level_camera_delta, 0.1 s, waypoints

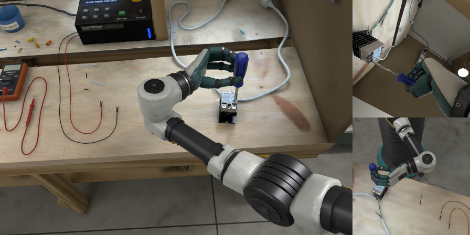R 115 566 478, 99 16 0, -1 5 100, 20, tips 13 27 124, 21 62 126, 4 63 125, -12 63 122, -26 59 108. Camera 770, -5 85 53, 100 6 0

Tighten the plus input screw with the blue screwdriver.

R502502500500511501485t504524492i499488496m500494499r500497499l499499500
